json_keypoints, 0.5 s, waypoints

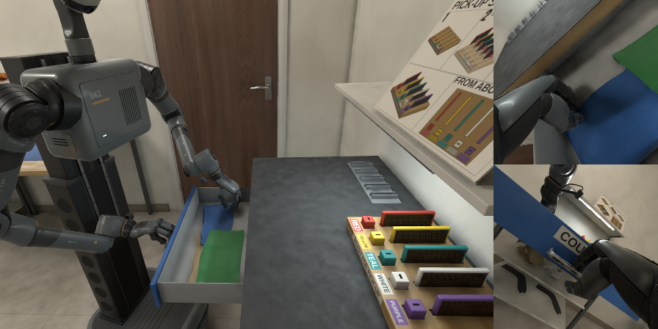R 203 8 694, 62 18 -77, 74 22 64, 24, tips 17 27 123, 25 67 125, 6 67 124, -14 67 121. L 340 239 713, -14 -4 -99, -95 -28 15, 15, tips 16 -34 123, 25 -64 126, 6 -68 126, -14 -69 123. Base. Camera 753 -622 1379, -31 84 -45, 94 33 -5
{"right": {"points": [129.4, -12.7, 785.8, 187.2, 3.7, 679.7, 219.4, 13.2, 707.7], "thumb": [16.8, 26.8, 123.2], "index": [25.4, 67.3, 124.7], "middle": [5.6, 66.8, 124.4], "ring": [-14.4, 67.3, 121.4]}, "left": {"points": [356.9, 244.6, 831.6, 323.1, 234.6, 715.5, 356.5, 244.4, 710.3], "thumb": [16.1, -34.2, 123.2], "index": [25.0, -64.0, 125.9], "middle": [5.6, -67.8, 126.5], "ring": [-14.5, -68.8, 123.2]}, "base": [0.0, 0.0, 0.000]}

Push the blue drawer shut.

{"right": {"points": [129.3, -12.8, 785.8, 187.3, 3.7, 679.8, 219.2, 13.0, 707.5], "thumb": [16.9, 26.7, 123.2], "index": [25.3, 67.0, 125.4], "middle": [5.6, 67.4, 124.5], "ring": [-14.5, 67.2, 121.4]}, "left": {"points": [346.3, 240.1, 884.3, 299.2, 226.3, 767.4, 377.4, 249.4, 761.8], "thumb": [17.3, -7.4, 123.8], "index": [27.4, -85.9, 125.3], "middle": [5.6, -86.0, 124.9], "ring": [-15.9, -86.1, 121.1]}}
